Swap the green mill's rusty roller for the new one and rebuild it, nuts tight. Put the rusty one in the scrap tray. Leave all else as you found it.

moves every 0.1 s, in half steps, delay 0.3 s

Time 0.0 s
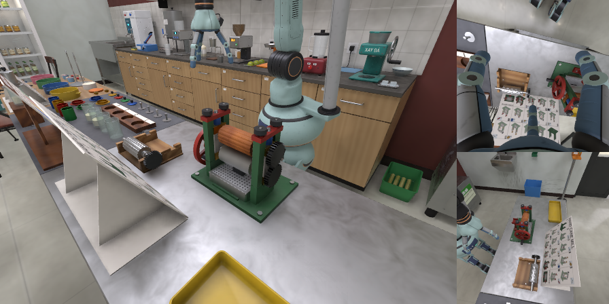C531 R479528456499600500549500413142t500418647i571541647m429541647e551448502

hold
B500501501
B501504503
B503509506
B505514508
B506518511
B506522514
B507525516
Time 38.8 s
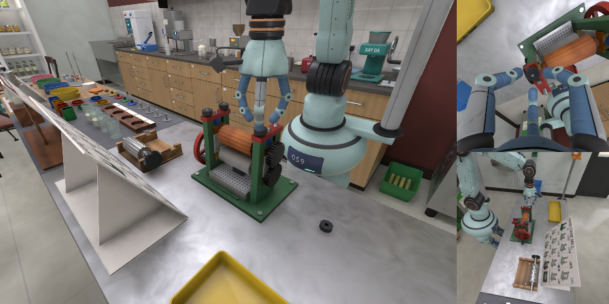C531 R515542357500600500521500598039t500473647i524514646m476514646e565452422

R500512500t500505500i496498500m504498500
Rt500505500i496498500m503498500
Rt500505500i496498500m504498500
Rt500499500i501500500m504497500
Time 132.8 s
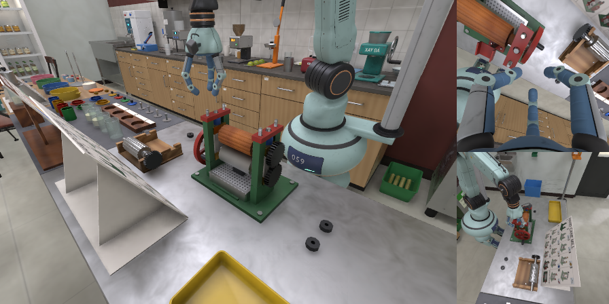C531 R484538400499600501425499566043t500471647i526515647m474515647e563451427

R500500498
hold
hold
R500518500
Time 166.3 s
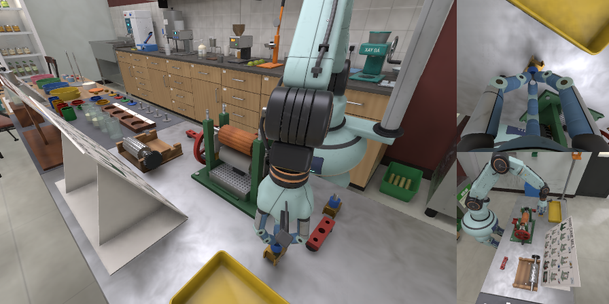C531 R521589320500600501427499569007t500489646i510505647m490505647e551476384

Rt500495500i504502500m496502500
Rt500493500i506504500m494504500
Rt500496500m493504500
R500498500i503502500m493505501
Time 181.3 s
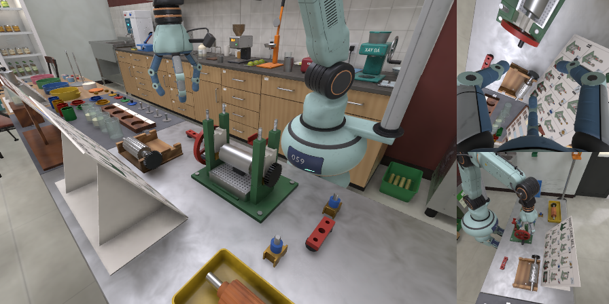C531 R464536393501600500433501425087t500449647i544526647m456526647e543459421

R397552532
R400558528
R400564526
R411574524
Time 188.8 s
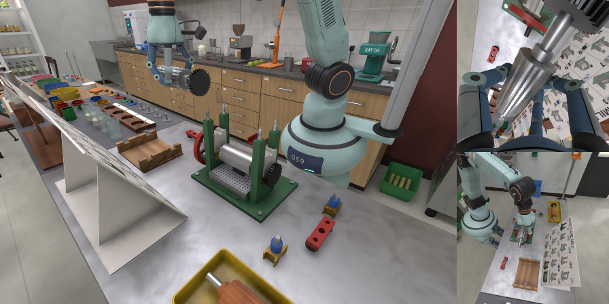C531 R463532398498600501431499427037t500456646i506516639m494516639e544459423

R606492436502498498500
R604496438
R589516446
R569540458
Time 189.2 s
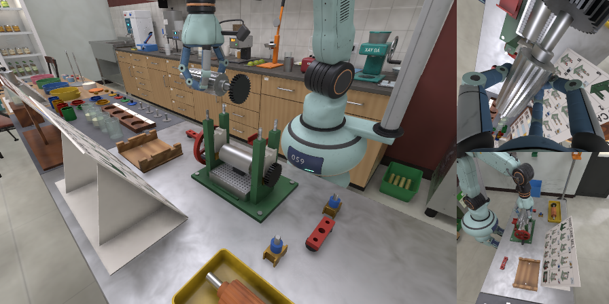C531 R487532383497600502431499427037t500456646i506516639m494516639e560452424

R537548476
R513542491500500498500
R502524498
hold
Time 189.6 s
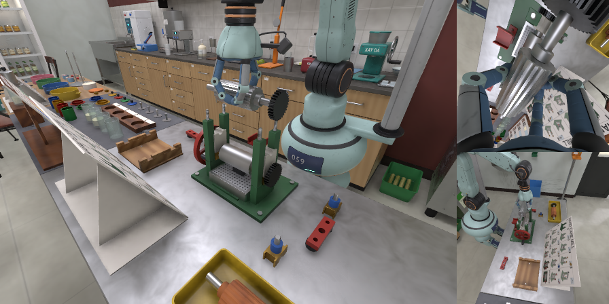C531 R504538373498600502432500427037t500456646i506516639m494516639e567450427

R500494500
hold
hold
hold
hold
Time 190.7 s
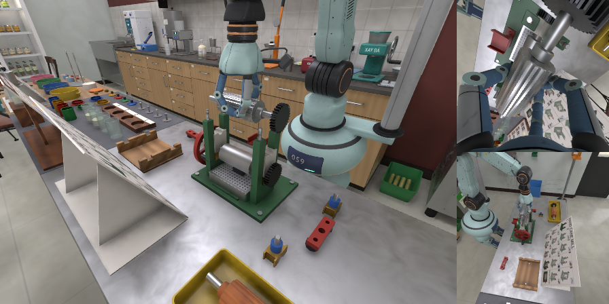C531 R504544372498600502432500427037t500456646i506516639m494516639e566451425

R500550502i483477483m517476482
R500548502
R502546502
R502540500
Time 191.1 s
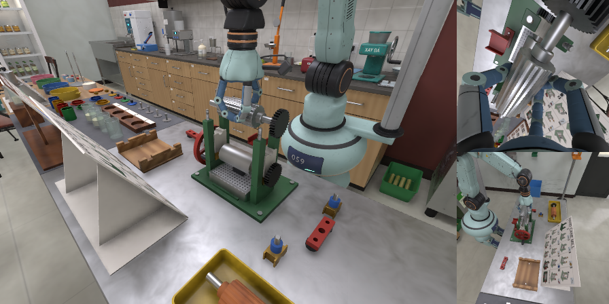C531 R504549372498600502432500427037t500456646i506516639m494516639e565451424

R502528500
R502514500
R502508502
R500510502
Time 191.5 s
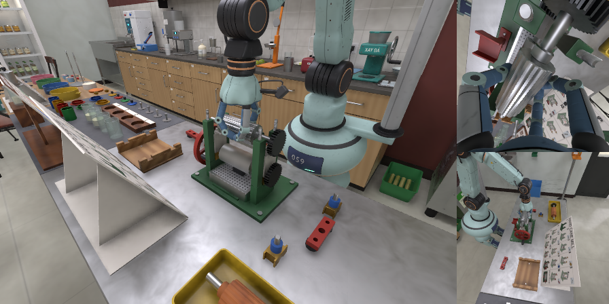C531 R504560373498600502432500427036t500456647i506516639m494516639e561453421

R500510500
R502508500
hold
hold
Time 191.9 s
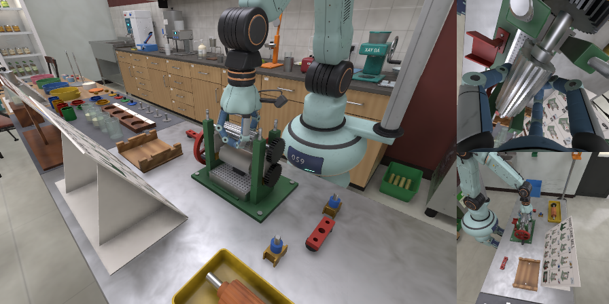C531 R504565373498600502432500427036t500456647i506516639m494516639e559454419

R500494500
R500494500500500498500
hold
hold
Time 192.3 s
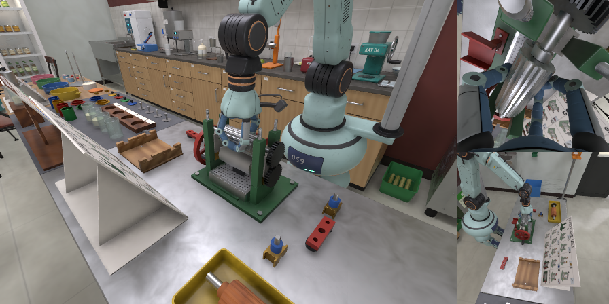C531 R504567373498600502432500427036t500456646i506516639m494516639e559454418

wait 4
R500496500
hold
hold
R500502500t500523494i490490492m511489492
Rt500499500i499500500m501500500
Rt500498500i502501500m498501500
Rt500496500i503501500m497501500
Rt500491500i517506504m484506503
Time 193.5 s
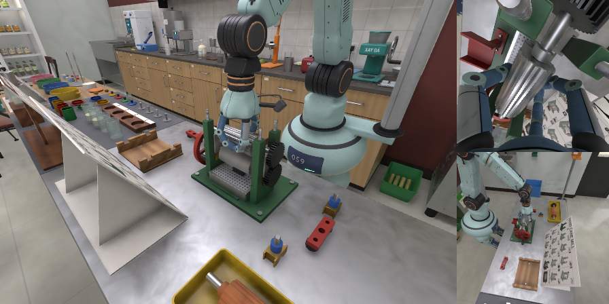C531 R504567373499600502432500427037t500456646i505517639m494517639e558454418

Rt500490500i528509507m474511506
Rt500495500i528505506m473505506
Rt500503500i518501503m482501503
R500500502t500501500i513502501m486500501
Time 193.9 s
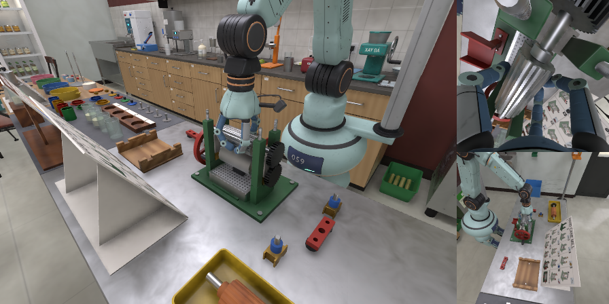C531 R504567373499600502432501427053t500448647i515521641m485521641e558455418

R497500506498500500500t500503500i510502501m491501501
R495500505498500498500i509502501
R495500505498500498500i506501500m497501500
Ri501500500
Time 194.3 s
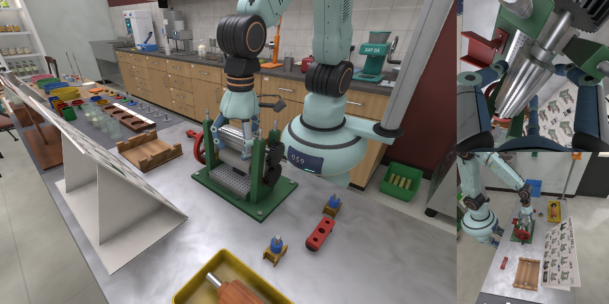C531 R504567373499600502432501427082t500447647i539525646m460524646e558455418

hold
hold
R500474500
R500450500i499500500
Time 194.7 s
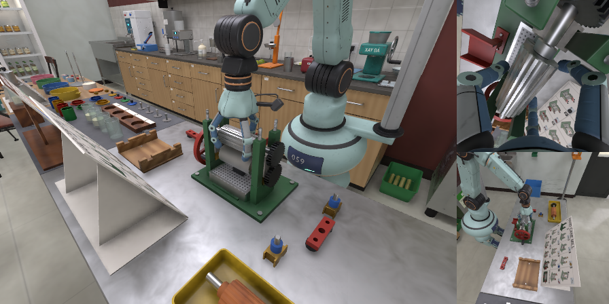C531 R503567374500600501432500427088t500449647i546526647m456526647e558454418

R500436500
R500432500
R500428500
R500430496500494500500t500506500i495497500m505497500
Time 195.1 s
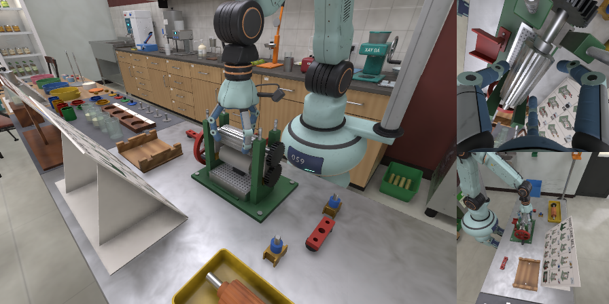C531 R503560374500600501432500427087t500449647i545526647m456526646e560453420

R506434481500478498500t500512500i490494500m510494500
R513446457500462498500t500512500i490494500m510494500
R523468424500452500500t500512500i490494500m510494500
R534490397500448500500t500512500i489494500m510494500
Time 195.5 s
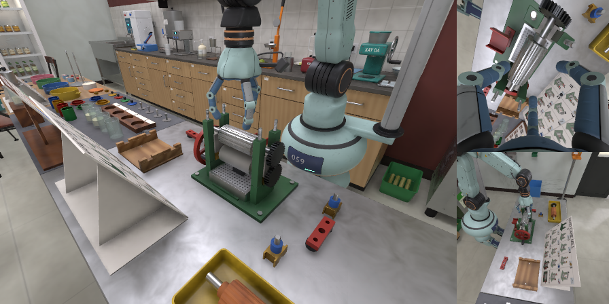C531 R504544373500600500435500424082t500452647i543525647m458524646e565451425

R540500388500448498500t500512500i489494500m510494500
R540502386498446498500t500512500i489494500m510494500
R538506386498446500500t500505500i490494500m510494500
R538514386498444500500t500505500i495497500m504497500
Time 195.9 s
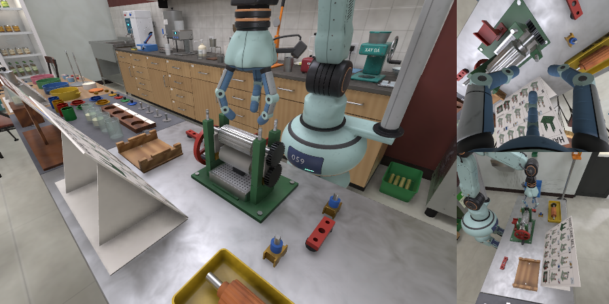C531 R510538355500600501466501406051t500468647i530517647m470517647e563452420

R534538397498438498500t500504500i496497500m505497500
R528568417498434498500t500510497i489494495m510494496
R519596446498436500500t500502500i498499500m502499500
R509612477496440500500
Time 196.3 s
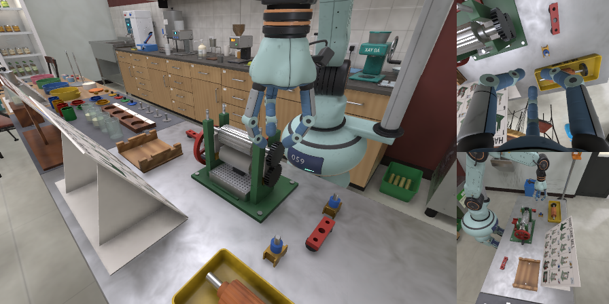C531 R518540330500600501508501400030t500477647i520512647m480511647e559459406

R503616494496444498500i504502502
R500614500498450498500
R500590502498462500500t500499500
R500556502498476502500
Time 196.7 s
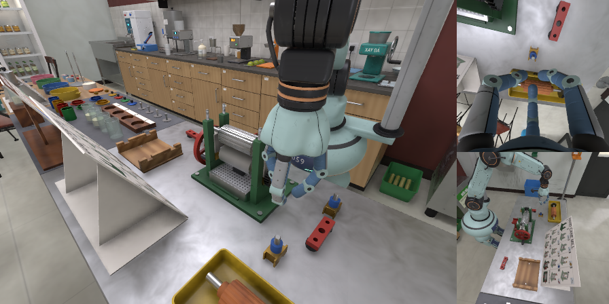C531 R521561320500600501553501415023t500481646i516510647m483510646e556466394

R500528502500488502500
R500510500500496500500
R500502500
hold
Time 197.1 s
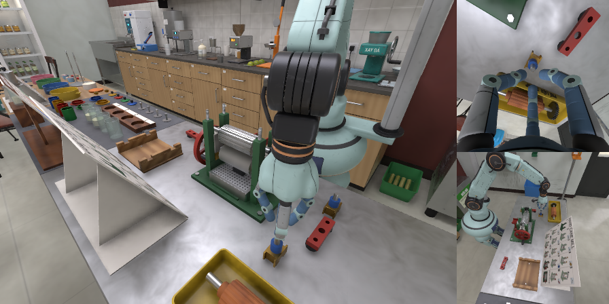C531 R521578320500600500573500431025t500480647i518510647m482510647e553472388

hold
hold
R498522500
R498542500t500505500i495497500m504498500
R498548500
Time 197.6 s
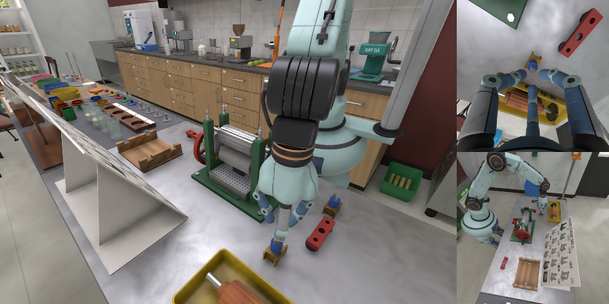C531 R521579320500600500573500432025t500479647i518510647m482510647e552472388

R500542500t500505500i495497500m505498500
R500522500t500505500i495497500m505498500
R500508500t500505500i495497500m505497500
Rt500505500i495497500m505497500
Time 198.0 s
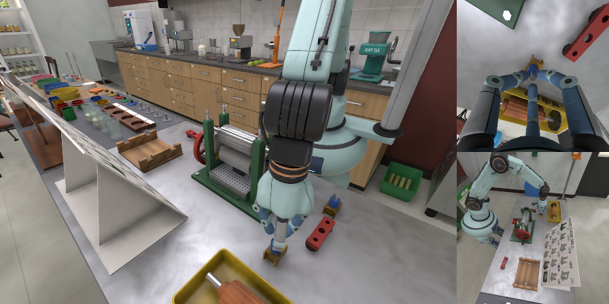C531 R521587320500600501573500432017t500484647i514508647m485509647e551475385

Ri499499499m505497500
Rt500504497i492496495m506496496
Rt500508495i487493492m511494493
Rt500509495i486492492m512493492
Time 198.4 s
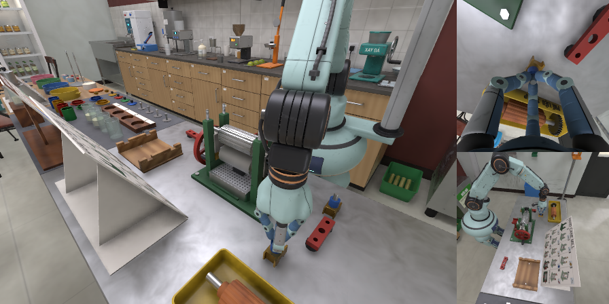C531 R521589320500600500573500432009t500488647i511506648m489507648e551476384

R500496500m511494493
R500476500
R500454500i488493493
R500446500
R500452500i487493492m512494492
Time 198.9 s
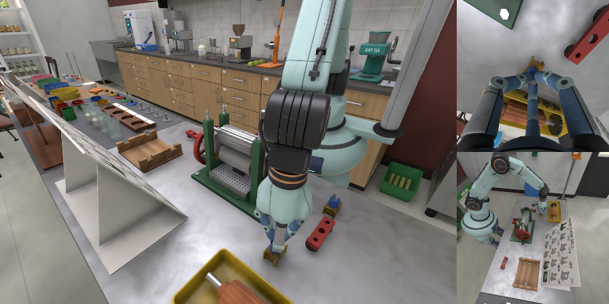C531 R521589320500600500573500432007t500489646i510506647m490506647e551476384

R500472500t500510494i485492491m514493491
R500490500t500512494i484491490m515492491
R500498500i483490489m516492490
R500498500t500512494
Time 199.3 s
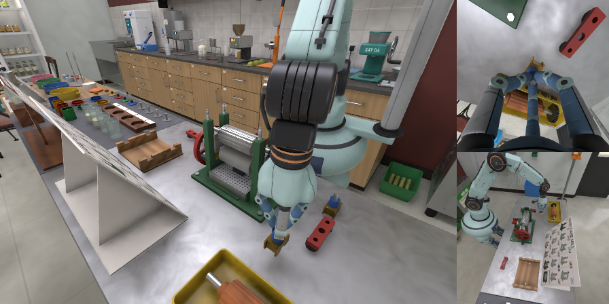C531 R521579321500600500573500432007t500489646i510506647m490506646e552472388

hold
hold
R500472500
R500442500
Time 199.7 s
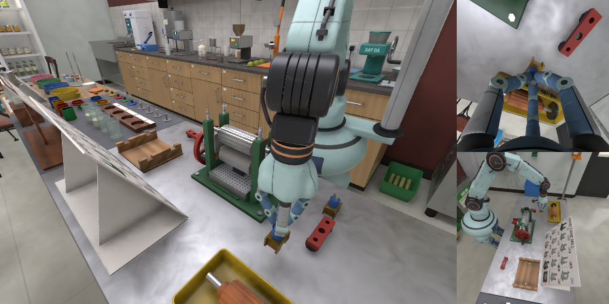C531 R521578320500600500573500432007t500489646i510506647m490506646e553472388

R500412500
R500390500
R500380500
R500382502502500498500
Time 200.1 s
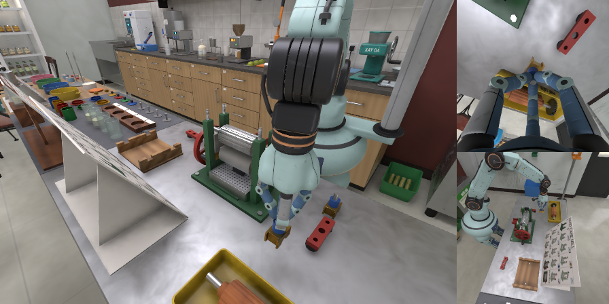C531 R521572320500600500573500432007t500489646i510506647m490506646e553470390

R497384508
R492394519
R476424548500500498500
R463460578
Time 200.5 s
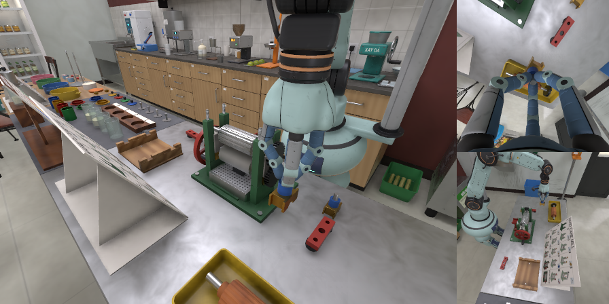C531 R521547321500600500573500432007t500489646i510506647m490506646e557464396

R454482599502500498500
R451494609
R451500611
R451500609502500500500
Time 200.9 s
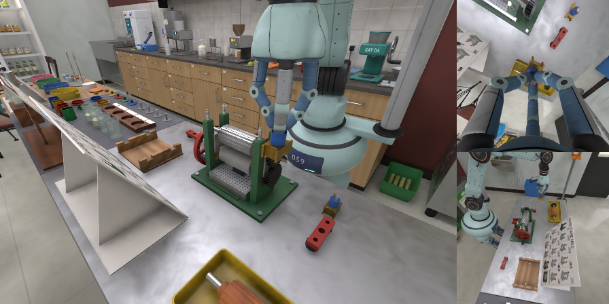C531 R516530331501600500573499432007t500489646i510506647m490506646e558459405

R449500611
R449500611
R449500611502500498500
R451500609
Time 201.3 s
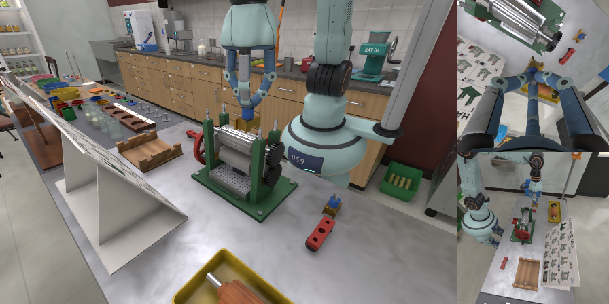C531 R506530355502600501573499432007t500489646i510506647m490506646e561454418

R454508599504500500500
R460516586
R473530557
R487536527502500500500
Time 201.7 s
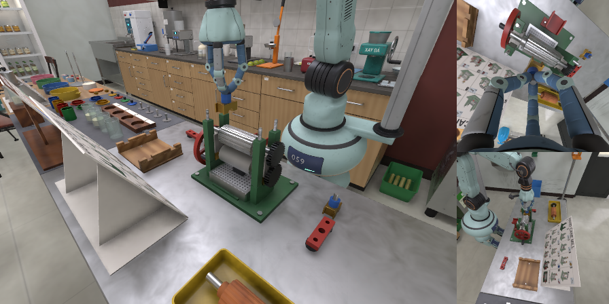C531 R495530379503600501573498432007t500489646i510505647m490506646e564451425

R495526507
hold
R500502500
hold
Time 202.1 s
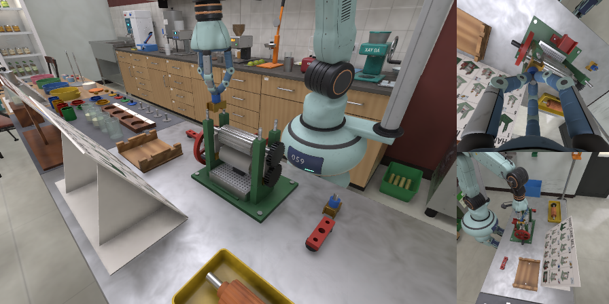C531 R489536392503600502573499432007t500489646i510505647m490506646e563451426

hold
hold
R500506498502502500500
R500512498
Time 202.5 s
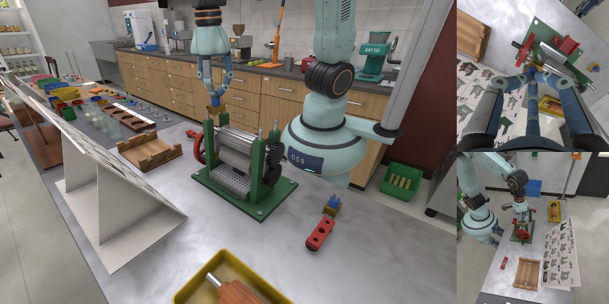C531 R489537392503600503573500432007t500489646i510505647m490506646e562451426

R500516500500502500500
R500516500500502500500
R500522500
R500528500
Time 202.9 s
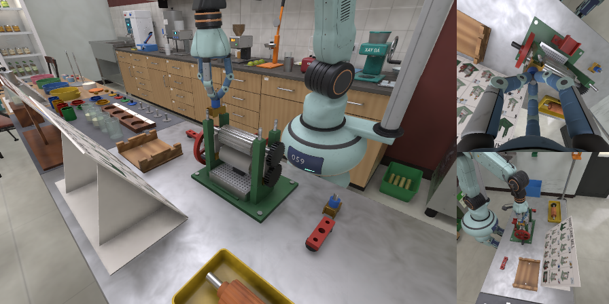C531 R489539392503600504572500431007t500489646i510505647m490506646e562452426

R500534500
R500536500
R500528500
R500518500i483491490
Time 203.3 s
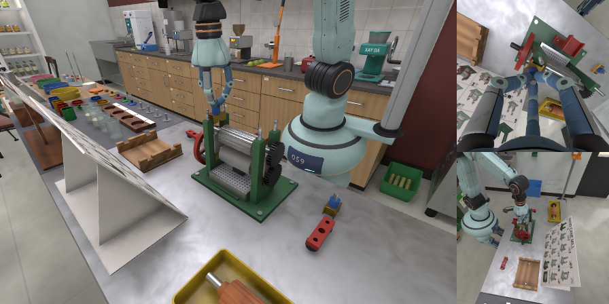C531 R489544392503600504572500430007t500489646i510505647m490506646e560452425

R500510500
R502502500
hold
hold
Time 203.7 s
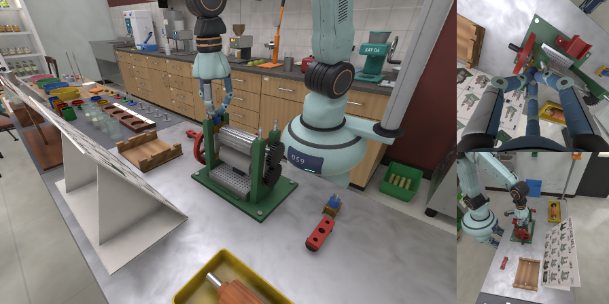C531 R489550392503600504572500430007t500489646i510506647m490506646e558453424

R500502500t500509495i486493492m512493493
Rt500503499i495498498m504498498
R500502500t500499500i501501500m499501500
Rt500497500i503502500m497502500
Rt500495500i504502500m496502500
Rt500494500i506503499m495503500
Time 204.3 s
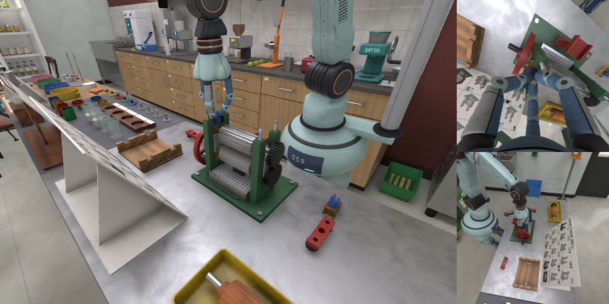C531 R489551392503600503572500430008t500489646i510506647m490506646e558453424

Ri504502499m497502500
R500496500i502501500m498501500
R500478500
R500456500
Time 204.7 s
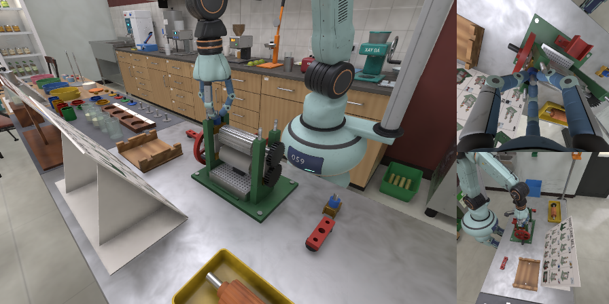C531 R489551392503600503572500430019t500483646i515509646m485509646e558453424

R506446497
R520448488t500498500i501501500m498501500
R547466473
R573486460
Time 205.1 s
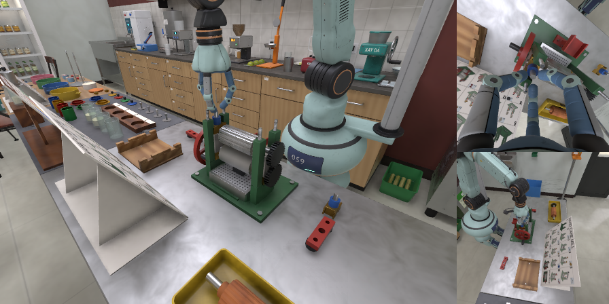C531 R489544392503600503572500430021t500482646i516509647m484510646e560452425

R593496449498498502500
R599498445
R603500444
R601500444
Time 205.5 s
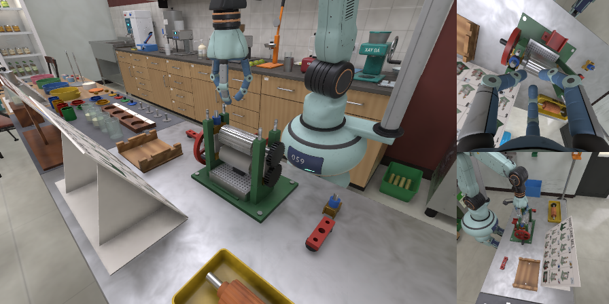C531 R501538385502600504572501430024t500480646i517510647m482511646e567450428

R599500443
R599500445498498500500
R601500444
R603502444
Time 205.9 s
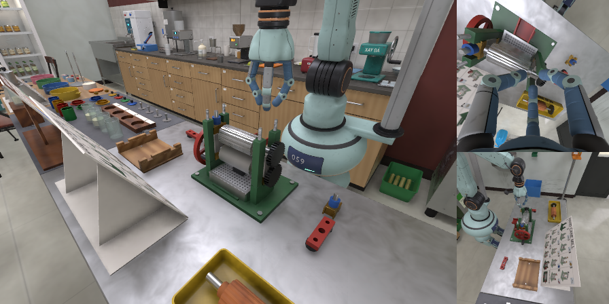C531 R523538373501600503572501431025t500480646i517510647m482511646e574448433

R601508444498500498500
R599516445
R584542454496498498500
R569574462
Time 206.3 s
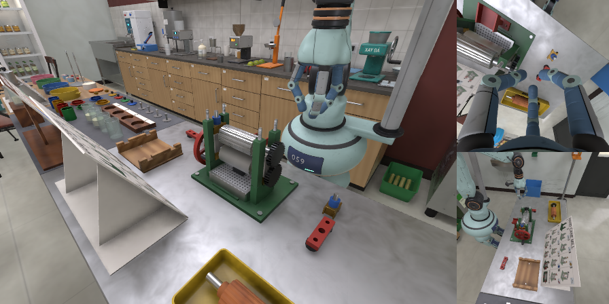C531 R545539361500600502573502432025t500480646i517510647m482511646e574448436

R541598477498500500500
R515610490498500500500
R504612498
R500606500498498500500
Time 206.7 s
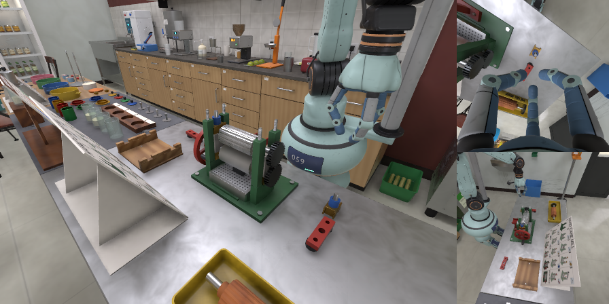C531 R562550351500600501574501432025t500480646i517510647m482511646e572449429

R500582500
R500556502
R500526502
R500510500
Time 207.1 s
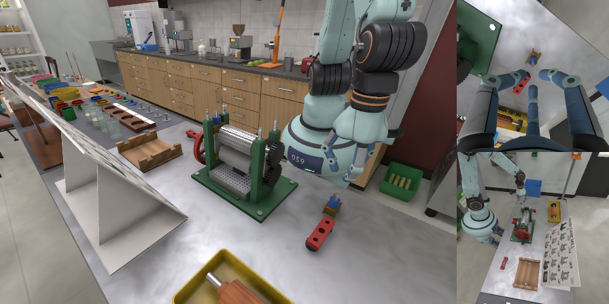C531 R563573350500600501574501433025t500480646i517510647m482511646e570453416

hold
hold
hold
R498522500
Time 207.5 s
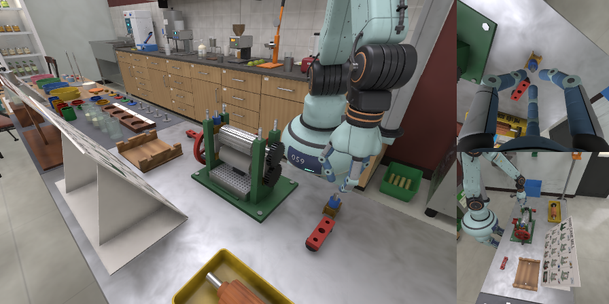C531 R563579351500600500574500433025t500480646i517510647m482511646e569454411

R498544500498502500500t500504500i495497500m503498500
R500550500
R500542500t500504500m504498500
R500524500t500504500i495497499m504498500
Rt500504500i495497499m504498500
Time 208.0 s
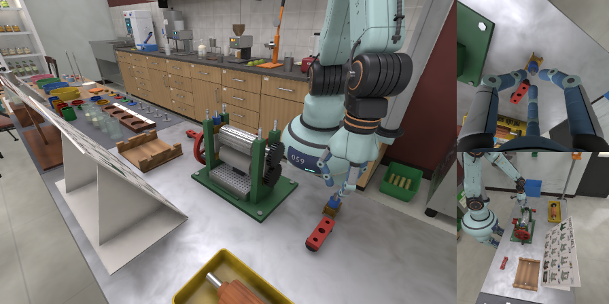C531 R563584351500600500574500433023t500481646i517510647m483510646e568456407

Rt500504500i495497500m504497500
Rt500504500i501500500m504497500
R500500500t500499500m504497500
Rt500504498i493496496m505497497
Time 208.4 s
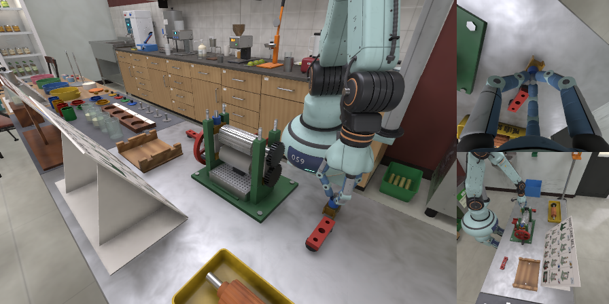C531 R563589350500600500574500432012t500486646i511507647m487508646e567458403

Rt500509495i487493493m510494493
R500496500t500509496i488493494m509495494
R500476500t500509496i489493494m510494494
R500454500
R500448500
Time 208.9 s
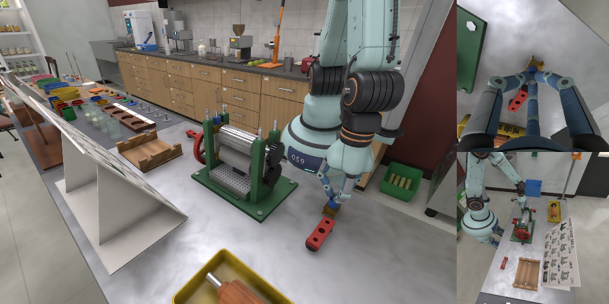C531 R563589350500600499574500432008t500488646i510506646m490506646e567458403

R500454500t500510495i487492493m512493493
R500472500t500511494i486491491m513492491
R500488500t500513493i485491490m515491490
hold
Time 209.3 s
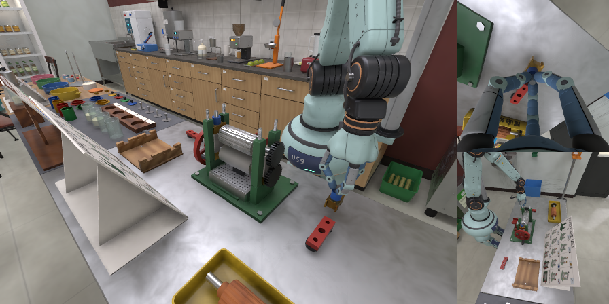C531 R563582351500600499574500432007t500488646i509505646m490506646e568455409

hold
hold
R500476500
R500448500
